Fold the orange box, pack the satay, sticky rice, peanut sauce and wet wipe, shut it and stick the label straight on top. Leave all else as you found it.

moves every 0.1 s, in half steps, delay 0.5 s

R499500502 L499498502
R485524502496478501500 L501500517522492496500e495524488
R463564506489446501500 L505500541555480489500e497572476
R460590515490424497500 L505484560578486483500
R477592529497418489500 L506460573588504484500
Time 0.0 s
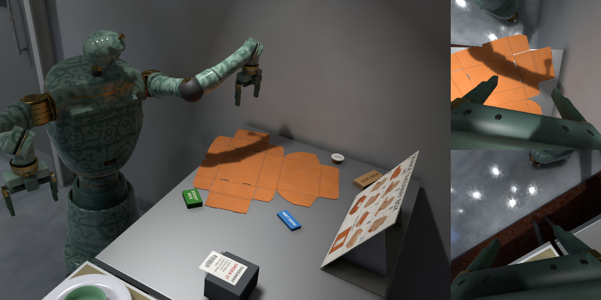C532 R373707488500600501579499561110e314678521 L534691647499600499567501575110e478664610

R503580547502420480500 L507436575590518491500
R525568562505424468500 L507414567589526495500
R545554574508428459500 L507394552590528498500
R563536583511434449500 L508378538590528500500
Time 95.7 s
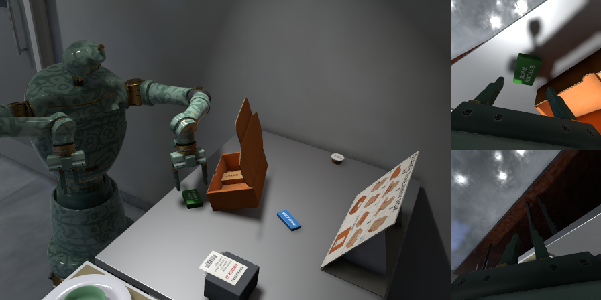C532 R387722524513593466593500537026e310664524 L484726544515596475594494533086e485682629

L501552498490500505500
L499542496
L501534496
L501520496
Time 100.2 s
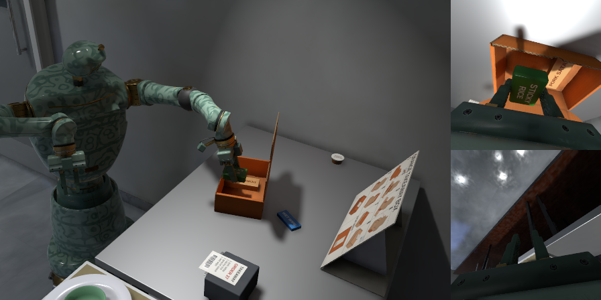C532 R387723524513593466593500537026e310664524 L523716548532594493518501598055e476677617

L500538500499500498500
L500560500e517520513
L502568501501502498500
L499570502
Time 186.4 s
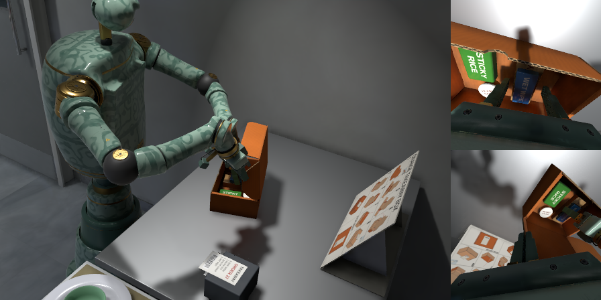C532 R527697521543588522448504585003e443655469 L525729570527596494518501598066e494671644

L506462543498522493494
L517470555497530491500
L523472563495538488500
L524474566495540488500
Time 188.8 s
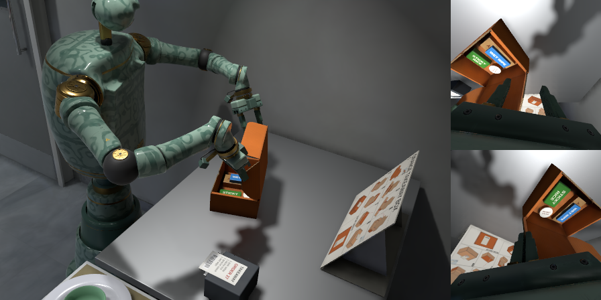C532 R527697521543588522448504585002e443655469 L541698597534585461581495559060e490662681

L498498499500500500460
L498498499500500500460
L499500502500500500479
hold
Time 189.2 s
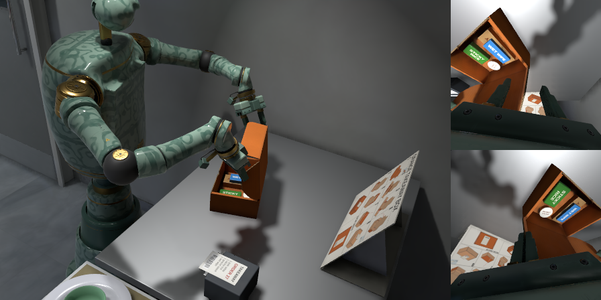C532 R527697521543588522448504585002e443655469 L543697594535585460580495560060e491662679

hold
hold
hold
R491502510502520494490 L487502494495480496500
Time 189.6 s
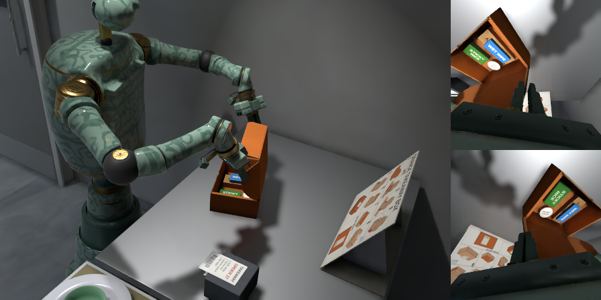C532 R527697521543588522448504585002e443655469 L543697594535585460580495560002e491662679

R482506518502540486500 L477504487492458491500
R479508523505548483500 L472508483490452491500
R482508524506548485500 L472508481490454491500
R486508527506550485500 L475510480488452490500
R485508529507548483500 L477508481488454490500
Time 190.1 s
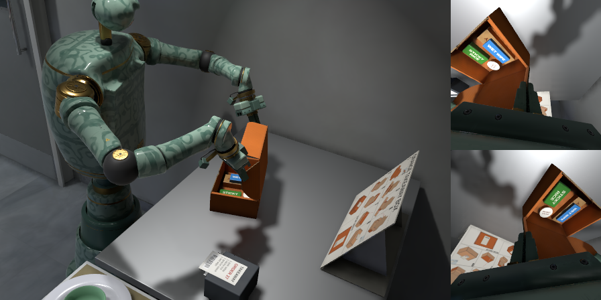C532 R526697522546587519453505588002e443655468 L542698594538584462576494564002e491662679

R488510528510546482500 L477510481484456489500
R488510528510544480500e528524533 L477512479483458487500
R486516525507538475500e520530531 L476518482485466481500
R484522520505528470500 L474524488485476473500
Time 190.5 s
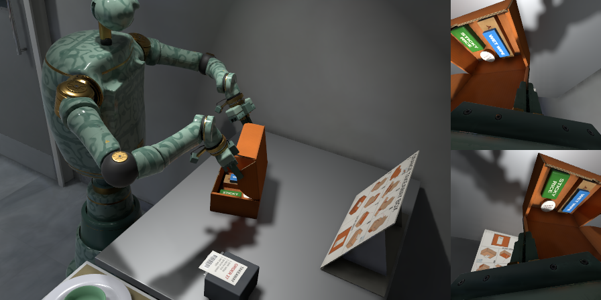C532 R523699526558581504484506599002e444658470 L537699591555579473551494586002e491666675

R475532513497512462500 L471534498489490461500
R471540508488500455500 L470542504493500454500e473546513
R470544504485492454500e469550499 L472546509496508451500e475534520
R475542501481490457500e473538500 L479542508499512456500
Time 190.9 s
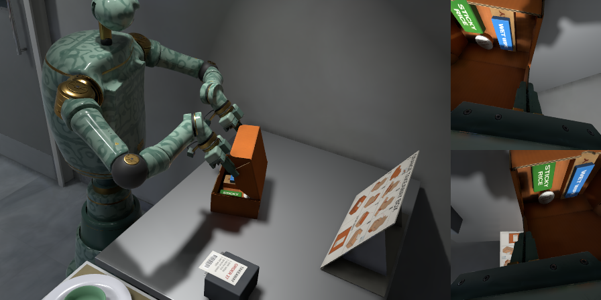C532 R520702532569571485523499597002e448663476 L532702587572568487517502599002e491673666

R485526502487492473500 L486528506500508471500
hold
L496502499
L499500498502502501500
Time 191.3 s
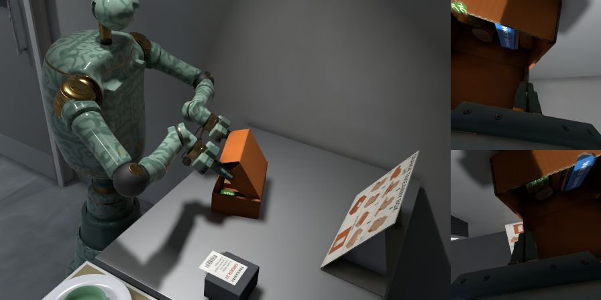C532 R515709534585549479527495596002e443675477 L527709587588545486513504599002e486683667

hold
hold
R500498500498500499514
hold
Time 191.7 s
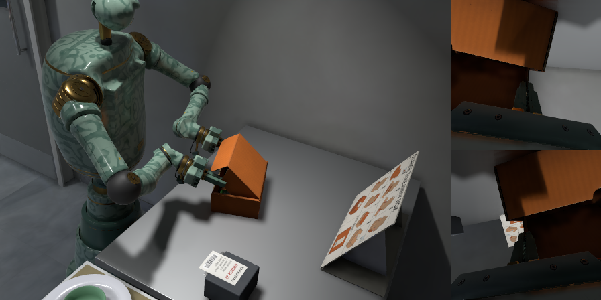C532 R513714534592533480522498597002e441678477 L525714588594529482518502598002e484685668

hold
L498500499
hold
hold
hold
